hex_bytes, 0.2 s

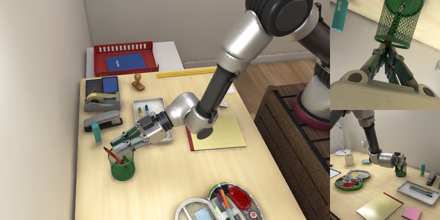R -121 703 511, -86 35 -37, 39 0 -92, 11. Camera 833, 2 72 69, 100 -3 0

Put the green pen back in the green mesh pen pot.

82E7FF803800800800FFF
